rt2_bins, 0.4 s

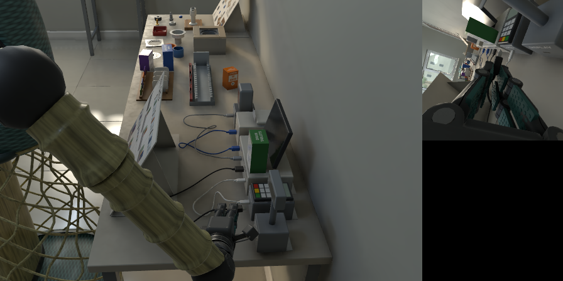R 699 -415 130, 22 94 -27, 6 -29 -96, 10. Base. Camera 612 -1123 853, 5 82 -58, 100 -5 1

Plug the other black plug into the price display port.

0 132 127 112 165 138 130 240 128 128 128
